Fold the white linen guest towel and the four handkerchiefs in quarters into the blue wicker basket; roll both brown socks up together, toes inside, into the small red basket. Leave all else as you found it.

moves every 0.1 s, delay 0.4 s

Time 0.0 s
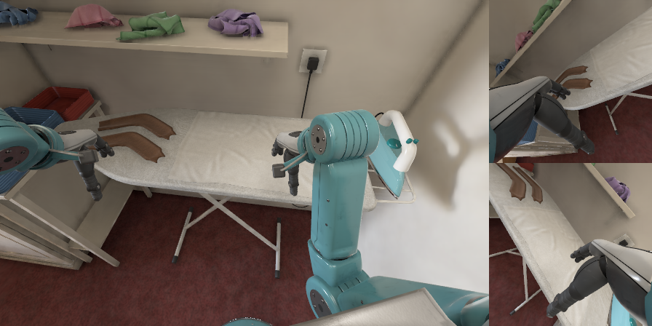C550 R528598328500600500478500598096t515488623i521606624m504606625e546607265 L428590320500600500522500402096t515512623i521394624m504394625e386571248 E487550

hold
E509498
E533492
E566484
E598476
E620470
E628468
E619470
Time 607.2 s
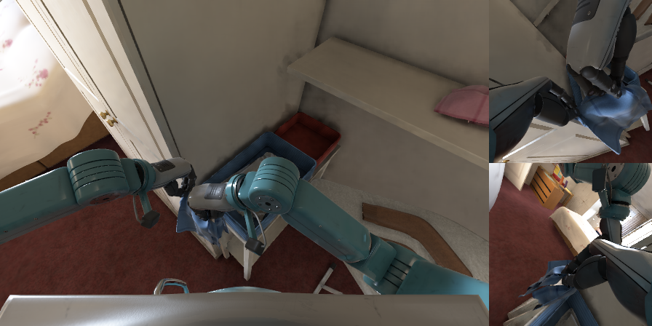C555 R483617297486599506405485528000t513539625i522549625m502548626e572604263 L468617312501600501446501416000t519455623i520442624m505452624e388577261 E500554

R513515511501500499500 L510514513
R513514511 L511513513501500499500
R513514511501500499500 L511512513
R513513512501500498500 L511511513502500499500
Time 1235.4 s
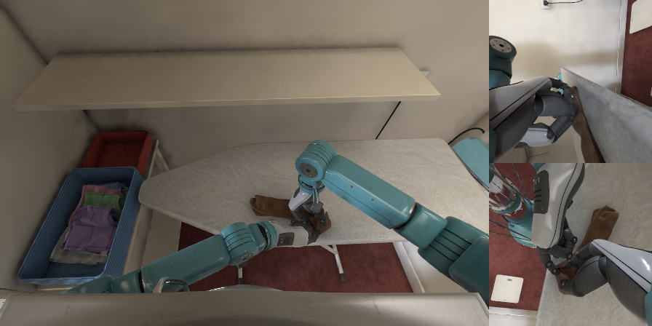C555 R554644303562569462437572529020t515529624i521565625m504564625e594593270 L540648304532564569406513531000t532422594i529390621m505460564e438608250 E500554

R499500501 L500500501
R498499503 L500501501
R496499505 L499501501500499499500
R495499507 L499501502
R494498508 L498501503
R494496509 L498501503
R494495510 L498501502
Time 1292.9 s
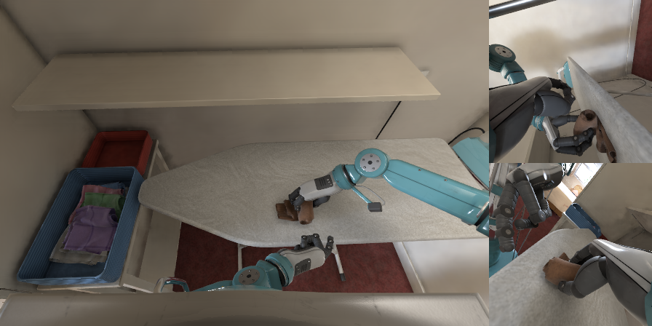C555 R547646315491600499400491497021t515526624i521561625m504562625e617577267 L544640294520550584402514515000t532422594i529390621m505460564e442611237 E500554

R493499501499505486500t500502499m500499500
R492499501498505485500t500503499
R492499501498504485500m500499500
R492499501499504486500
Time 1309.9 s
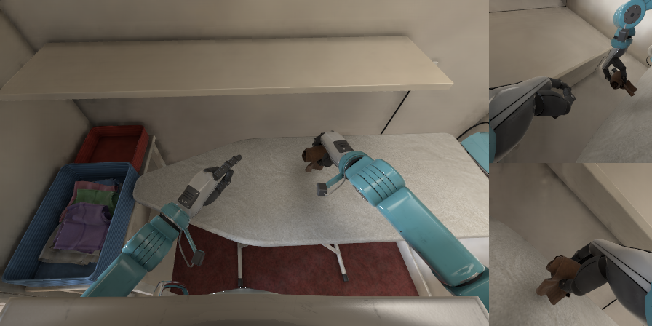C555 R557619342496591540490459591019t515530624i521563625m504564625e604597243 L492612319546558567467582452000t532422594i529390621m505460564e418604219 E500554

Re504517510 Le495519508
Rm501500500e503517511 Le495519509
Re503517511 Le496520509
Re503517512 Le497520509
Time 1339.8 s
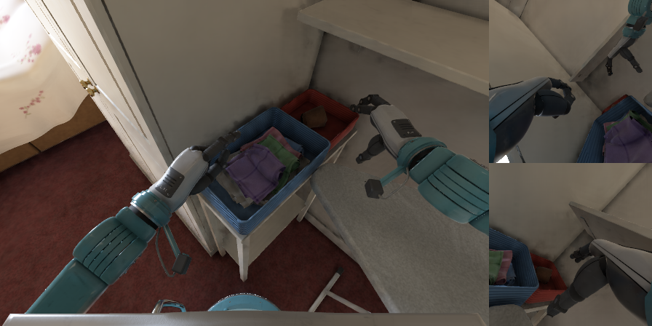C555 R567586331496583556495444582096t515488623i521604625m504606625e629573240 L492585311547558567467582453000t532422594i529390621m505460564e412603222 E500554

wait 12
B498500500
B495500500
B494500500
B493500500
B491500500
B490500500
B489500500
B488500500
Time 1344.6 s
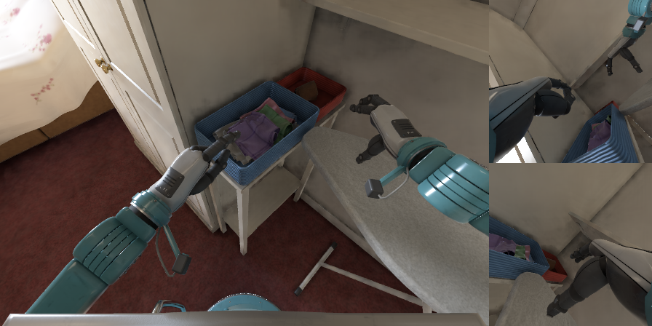C555 R567586331496583556495444582096t515488623i521604625m504606625e629573241 L492585311547558567467582453000t532422594i529390621m505460564e412603222 E500554

Lt488548500m499446518
Lt493526495
Lm500489499
hold
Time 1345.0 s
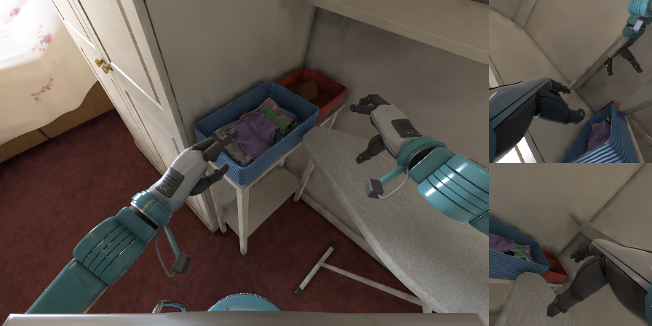C555 R567586331496583556495444582096t515488623i521604625m504606625e629573240 L492585311547558567467582453045t525475627i523392624m505438618e412603222 E500554

hold
hold
hold
hold
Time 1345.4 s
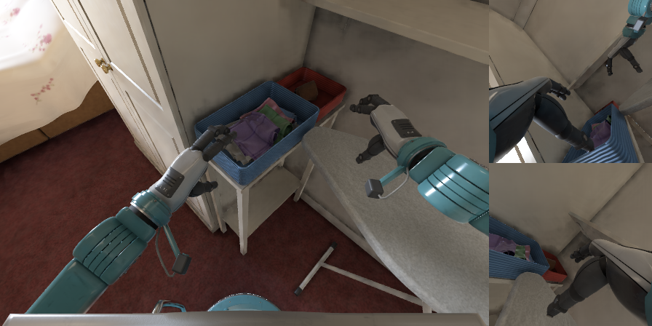C555 R567586331496583556495444582096t515488623i521604625m504606625e629573240 L492585311547558567467582453096t516510623i521395624m504396626e412603222 E500554

hold
hold
hold
hold
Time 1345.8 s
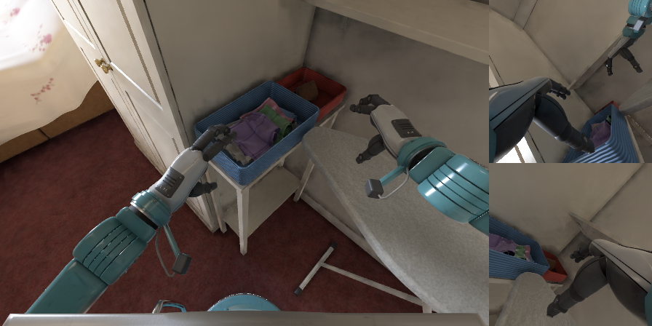C555 R567586331496583556495444582096t515488623i521604625m504606625e629573240 L492585311546558567467582453096t516512623i521395624m504394625e412603222 E500554

hold
hold
hold
hold
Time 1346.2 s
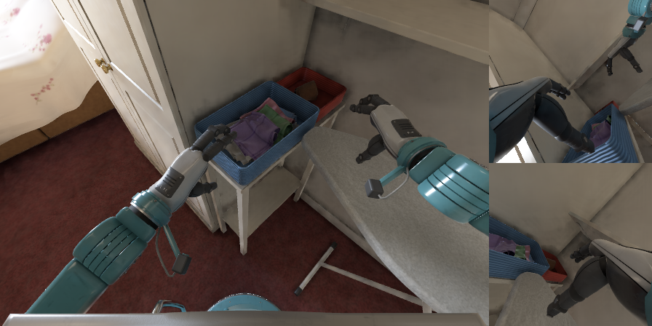C555 R567586331496583556495444582096t515488623i521604625m504606625e629573240 L492585311547558567467582453096t516512623i521395624m504394625e412603222 E500554

done
